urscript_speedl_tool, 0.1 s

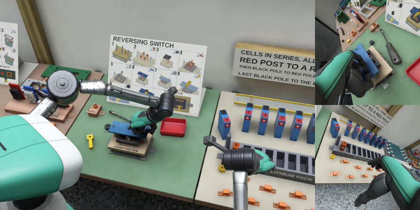R 218 858 585, 0 100 0, 68 0 73, 96, tips 15 -12 123, 21 106 124, 4 106 125, -13 107 122, -28 104 102. L -101 980 876, 0 100 0, 91 0 -41, 1, tips 19 -35 106, 19 -57 108, 7 -45 62, -10 -43 56, -22 -42 51. Base. Camera 1926, -4 69 72, 100 5 0

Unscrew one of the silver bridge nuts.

speedl(in_tool([0.000, 0.000, 0.000, 0.00, 0.00, 0.00]), a=5) # right
rq_move(0) # right
set_thumb([0.000, 0.000, 0.000]) # right
set_index([0.000, 0.000, 0.000]) # right
set_middle([0.000, 0.000, 0.000]) # right
set_ring([0.000, 0.000, 0.000]) # right
set_little([0.000, 0.000, 0.000]) # right
speedl(in_tool([-0.005, -0.008, 0.007, 0.03, -0.02, 1.76]), a=5) # left
rq_move(244) # left
set_thumb([0.002, 0.011, 0.000]) # left
set_index([-0.006, -0.013, 0.001]) # left
set_middle([0.000, 0.000, 0.000]) # left
set_ring([0.000, 0.000, 0.000]) # left
set_little([0.000, 0.000, 0.000]) # left
set_base([0.000, 0.000, 0.00])
